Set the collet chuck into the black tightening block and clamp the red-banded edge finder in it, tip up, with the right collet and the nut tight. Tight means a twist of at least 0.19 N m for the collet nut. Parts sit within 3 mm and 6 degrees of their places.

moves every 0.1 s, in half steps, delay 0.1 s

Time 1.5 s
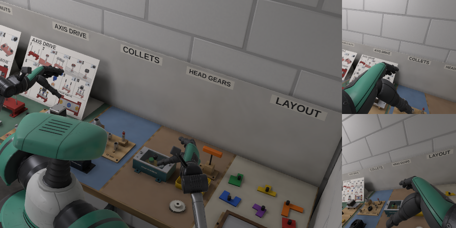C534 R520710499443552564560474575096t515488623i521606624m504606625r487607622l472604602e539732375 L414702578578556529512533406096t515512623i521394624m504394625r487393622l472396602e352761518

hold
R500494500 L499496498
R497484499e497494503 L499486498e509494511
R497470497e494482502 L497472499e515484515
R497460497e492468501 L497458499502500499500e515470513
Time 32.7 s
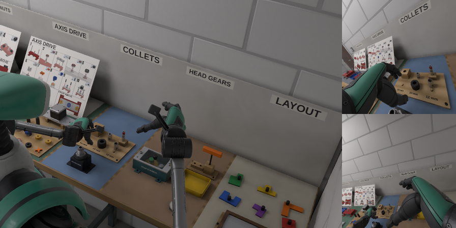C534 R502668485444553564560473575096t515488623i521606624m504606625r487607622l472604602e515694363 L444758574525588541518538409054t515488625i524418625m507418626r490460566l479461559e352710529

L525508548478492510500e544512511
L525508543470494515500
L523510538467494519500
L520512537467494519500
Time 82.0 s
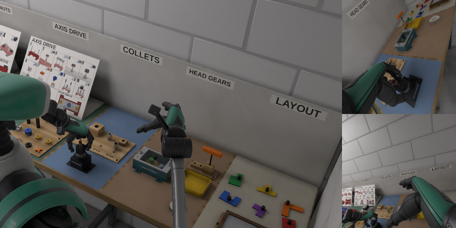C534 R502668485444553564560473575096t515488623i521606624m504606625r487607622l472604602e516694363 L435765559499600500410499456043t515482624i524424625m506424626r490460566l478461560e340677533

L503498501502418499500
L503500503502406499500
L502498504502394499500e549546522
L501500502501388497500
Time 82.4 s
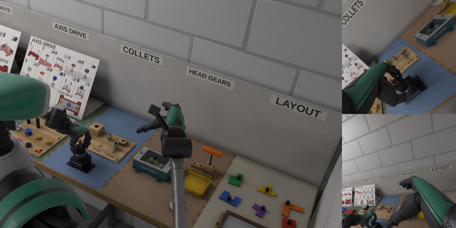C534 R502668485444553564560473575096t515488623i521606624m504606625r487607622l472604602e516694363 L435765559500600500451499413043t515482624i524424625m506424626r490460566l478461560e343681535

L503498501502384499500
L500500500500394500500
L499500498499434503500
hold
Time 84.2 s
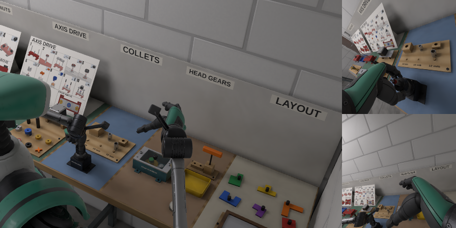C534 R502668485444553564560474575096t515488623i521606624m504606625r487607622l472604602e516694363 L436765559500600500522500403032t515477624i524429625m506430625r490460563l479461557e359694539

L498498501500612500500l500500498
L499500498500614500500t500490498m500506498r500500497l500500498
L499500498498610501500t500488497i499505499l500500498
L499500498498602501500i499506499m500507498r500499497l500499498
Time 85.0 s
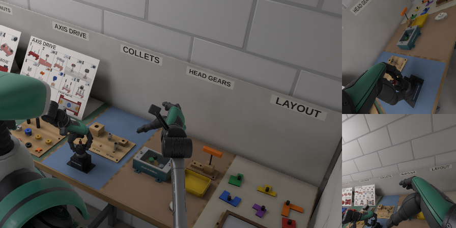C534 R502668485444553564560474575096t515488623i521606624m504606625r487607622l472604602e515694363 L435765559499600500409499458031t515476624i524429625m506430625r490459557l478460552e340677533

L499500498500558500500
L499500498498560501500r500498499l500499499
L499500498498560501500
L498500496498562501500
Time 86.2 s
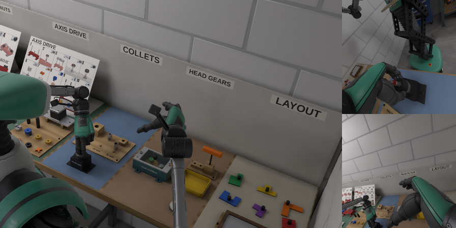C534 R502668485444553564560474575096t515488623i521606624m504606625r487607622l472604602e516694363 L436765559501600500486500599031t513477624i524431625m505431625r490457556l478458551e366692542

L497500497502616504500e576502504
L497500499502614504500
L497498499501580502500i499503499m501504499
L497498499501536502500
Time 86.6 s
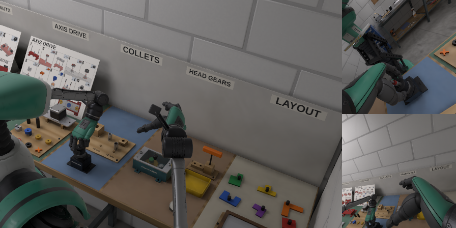C534 R503668485444553564560474575096t515488623i521606624m504606625r487607622l472604602e515694363 L436765559500600500562500578032t516478624i524431625m505432625r490457556l478458551e382694543

hold
Lt500485497
Lt500488498m500504499
L496500500501494502500t500495499i500501499m500502499
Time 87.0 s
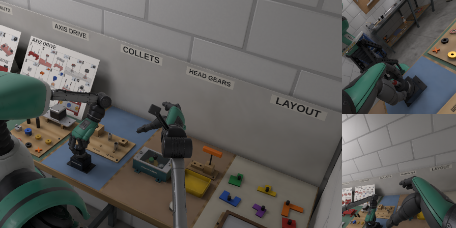C534 R502668485444553564560474575096t515488623i521606624m504606625r487607622l472604602e515694363 L436765559500600500568500573032t516478624i523430625m506432625r490457556l478458551e384694542

L496500500501488502500t500501500i500499500m500499500
L496500500502456499500
L497500499502418499500t501501500i500498500m500498500
L498500501502394499500t501501500i500497500m500497500
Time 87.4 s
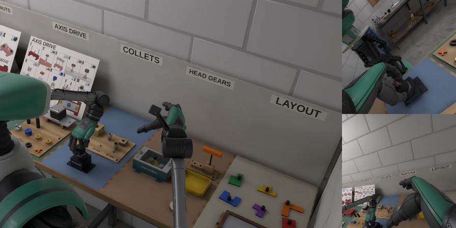C534 R503668485444552564560474575096t515488623i521606624m504606625r487607622l472604602e515694363 L436765559500600500552500586036t515481625i523430625m506431625r490457556l478458551e383694542

L496500502502386499500t501503500i500496500m500495500e426490500
L498500501501384497500
L498498501501384497500t500501500m500496500r500501502l500501501
L501496502501384497500r500502504l500502504
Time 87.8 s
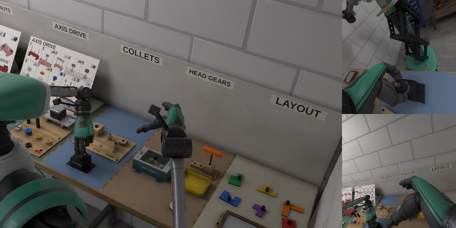C534 R502668485444553564560474575096t515488623i521606624m504606625r487607622l472604602e516694363 L435765559499600500476500597043t516484625i523426625m506426625r490457556l478458551e369693542

L501498502501384497500t500499500i500499501l501503504
L501498502501384497500r500501506l501501505
L500498500501386497500r500501505
L500498500501400497500t499499500r500500504l500500502
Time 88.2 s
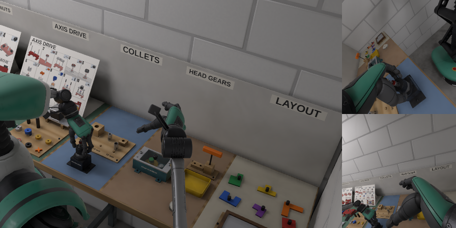C534 R502668485444552564560473575096t515488623i521606624m504606625r487607622l472604602e516694363 L435765559498600500413498549043t516483625i523425626m506424625r490459561l479461556e351686538

L500498500501418497500l500500502
L502496499501430497500r500500502
L502496499501436497500l500500502
L501498497501440497500
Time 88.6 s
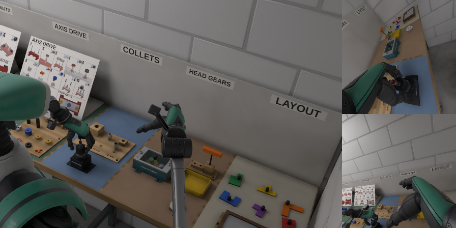C534 R502668485444552564560473575096t515488623i521606624m504606625r487607622l472604602e516694363 L435765559498600500400498494043t515482625i523425626m506424625r490459565l478461558e342679534

L501500497501442497500
L502498499501442497500l501500501
L501498502499438498500
L501500502500428500500
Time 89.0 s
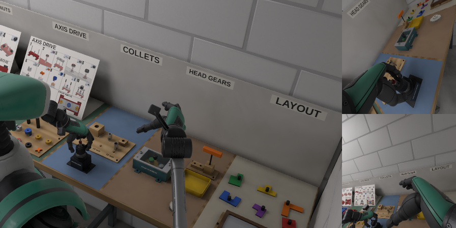C534 R502668485444553564560473575096t515488623i521606624m504606625r487607622l472604602e516694363 L435765559499600500411499454043t515482625i523425626m506424625r490460566l479461559e340677533

L501500502502418499500
L503498501502408499500
L503498501501396497500e551546522
L501500502502388499500
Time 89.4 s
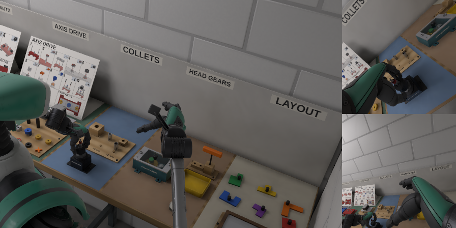C534 R502668485444553564560473575096t515488623i521606624m504606625r487607622l472604602e516694363 L435765559500600499453499412043t515482625i523425626m506424625r490460566l479461560e343681535

L501498502502388499500
L499502498501420502500
L499500498499462503500
hold
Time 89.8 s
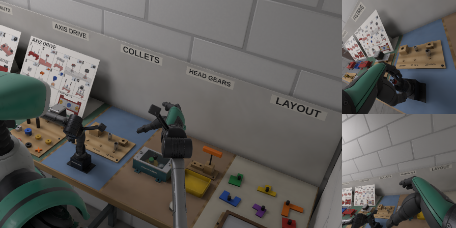C534 R502668485444553564560474575096t515488623i521606624m504606625r487607622l472604602e515694363 L436765559500600501516501401043t515482625i523425626m506424625r490460566l479461560e356692539

hold
hold
hold
Lt500496500i500505500m500504500
Lt500494500i500506500m500505500
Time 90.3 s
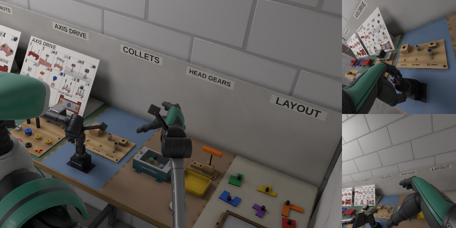C534 R502668485444553564560473575096t515488623i521606624m504606625r487607622l472604602e515694363 L435765559500600500518500402043t515482625i523425626m506424625r490460566l479461560e357693539

Li500506500m500505500
Lt500495500i500502500m500505500
Lt500500499m500505500
Lt500496499i500504499m500502499
Lt501491498i500507498m500503498r500500499l500500498
Lt501488498i499508498m500504498r500500497
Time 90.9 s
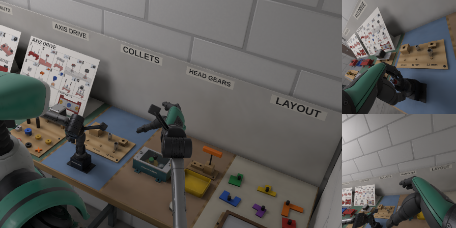C534 R502668485444553564560473575096t515488623i521606624m504606625r487607622l472604602e515694363 L435765559500600500518500402034t515478624i524429626m506430626r490460566l479461560e357693539

L500500500500514500500t501490498i499506499l501500497
L500500500500554500500i499506499r500500497
L500498500500592500500r499500497l501500497
L499498498500610500500t501490498
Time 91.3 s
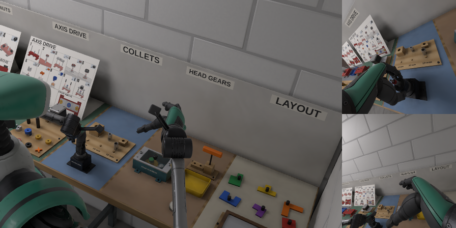C534 R502668485444552564560474575096t515488623i521606624m504606625r487607622l472604602e515694363 L436765559499600500493500400032t515477624i524430626m506430625r491460562l480461557e354690538

L499500498500610500500t501489498i499508499m500504499r500500497l500500498
L499500498498600501500t500488497i499509498m500505498r500499497l500500498
L500500496498590501500t500487497l500500498
L500500496498580501500r500499498l500499498
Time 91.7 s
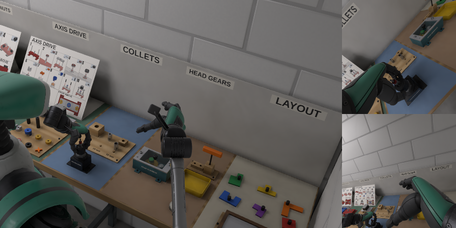C534 R502668485444553564560473575096t515488623i521606624m504606625r487607622l472604602e515694363 L435765559499600500427499431032t515476624i524429626m506430625r490459559l479461554e342679534

L498500496499568498500t501488498r500499498l500499498
L499500498499560498500
L499500498498558501500
L499500498498560501500r499499499l500499499
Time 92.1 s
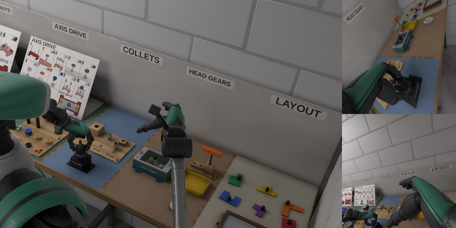C534 R502668485444553564560474575096t515488623i521606624m504606625r487607622l472604602e515694363 L436765560500600501404500473032t514476624i524429626m506430625r490458557l479460552e340677533

L498500496498562501500
L498500496498564501500
L498500496498570501500
L498500496498588501500
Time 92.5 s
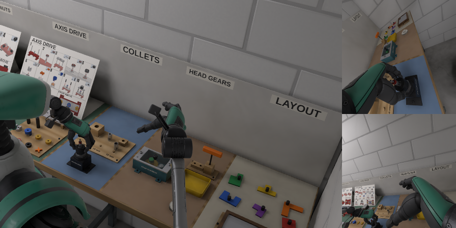C534 R502668485444553564560474575096t515488623i521606624m504606625r487607622l472604602e515694363 L436765560500600501401499517032t514476624i524429626m506430625r490458556l478459551e343679535

L498500496498604501500e563542525
L498500496499614503500
L498500496499614503500
L498500496499614503500t503490498i499508498m500505499r500499500
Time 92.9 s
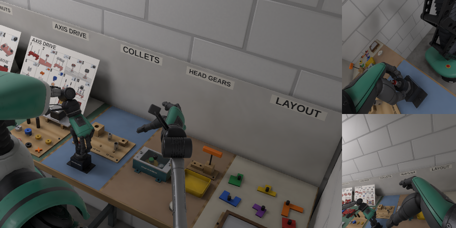C534 R502668485444553564560474575096t515488623i521606624m504606625r487607622l472604602e515694363 L436765560500600501439500579032t514477624i524430626m506430625r490458556l478459551e354687539

L497500497499614503500t504488497e596524515
L497500497499614503500
L497500497501614502500t503486497
L499500498501614502500
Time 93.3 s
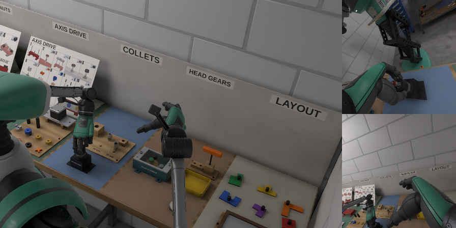C534 R502668485444553564560474575096t515488623i521606624m504606625r487607622l472604602e515694363 L436765559501600500515500599032t517478624i523432625m505431625r490457556l478459551e373693542

L499498498501604502500t497486497i500504499
L503498497501564502500
L505498496501524502500t491488497m501505499
Lt490488497
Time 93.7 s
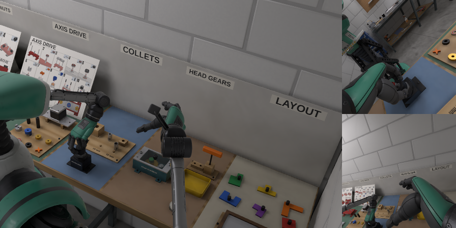C534 R502668486444553564560474575096t515488623i521606624m504606625r487607622l472604602e515694363 L435765560500600500567500575028t522475624i524434624m506431625r490457556l478459551e383694542

L504500494t489489497m500505498
L501498497t488489497m500505498
Li500502500
Li500501500
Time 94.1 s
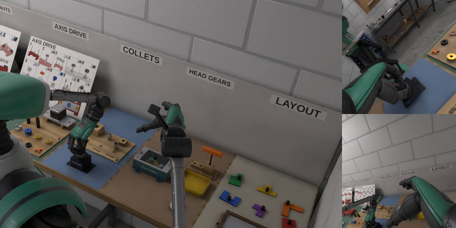C534 R502668486444553564560474575096t515488623i521606624m504606625r487607622l472604602e515694363 L434765560499600500567501574027t520475624i524435624m506431625r490457556l478459551e383694542

hold
Lt493491498m500505499
L508498492500498500500t497497499m500502499
L509498490502492499500t500501500i500499500m500499500
L509500490501482497500
L506500493501470497500t499501500i500498500m500498500
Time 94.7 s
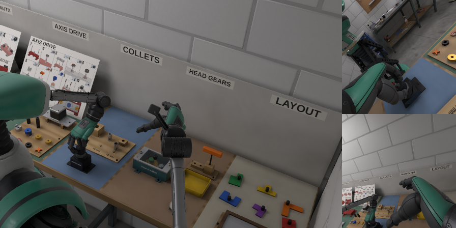C534 R502668485444553564560474575096t515488623i521606624m504606625r487607622l472604602e515694363 L435765560499600500565501576030t521477624i524434625m506430625r490457556l478459551e384694542

L503500497501462497500t498501500i500498500m500497500
L502502499502462499500t497503500i500494500m500495500r500501501l500500501
L500500500500462500500t495503499i500492500r500502503l500500503
L500500500500462500500t494503499r500501503l500501503
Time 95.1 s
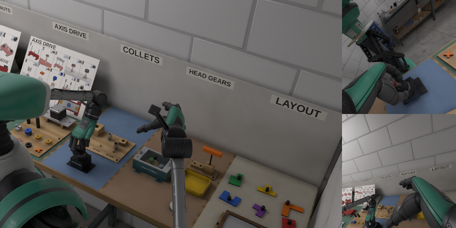C534 R502668485444553564560473575096t515488623i521606624m504606625r487607622l472604602e515694363 L436765559500600500546500589037t521480625i524431625m506427625r490457556l478459551e381695542

L500500500500462500500t496501500r500502506l501502506
L500500500500464500500r500501505l501501503
L498500501499476498500r500500504l500500503
L500500500r500500502l500500502
